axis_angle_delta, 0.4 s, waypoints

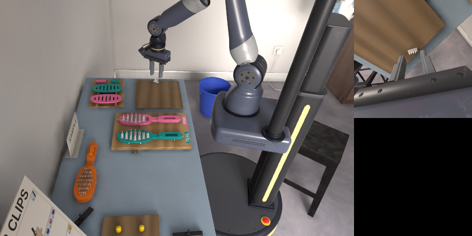R 451 -100 53, 0 -1 -100, 95 -32 1, 34. Base. Camera 237 1003 717, 7 -77 -63, -99 -15 8

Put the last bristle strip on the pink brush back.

position: -0.1 0.0 -2.0; rotation: -0.24 0.61 -0.75 0.1; gripper: 2.5
base: 0.0 0.0 0.0
